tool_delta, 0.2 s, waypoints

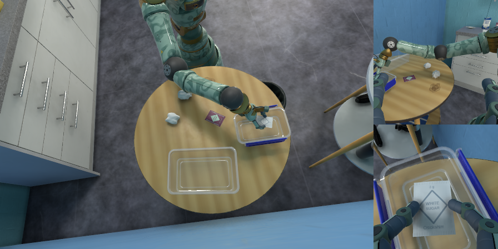R 145 715 287, 62 77 -15, -23 0 -97, 26, tips 0 -20 97, 0 16 97. L 227 492 671, -84 12 -53, -54 1 84, 83, tips 0 50 96, 0 -49 97. Camera 800, -15 92 37, 99 16 0

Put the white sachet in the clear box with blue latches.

R489499519500500500485t500506499i500492498 L500500500
